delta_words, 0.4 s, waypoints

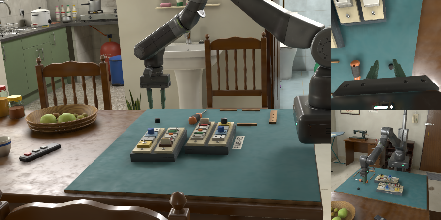R -64 472 1810, 0 100 -1, -98 1 20, 39. Base. Camera 573, -2 26 96, 100 7 0

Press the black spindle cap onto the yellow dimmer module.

R left 5 down 25 away 57 tipaway 1 B500500500
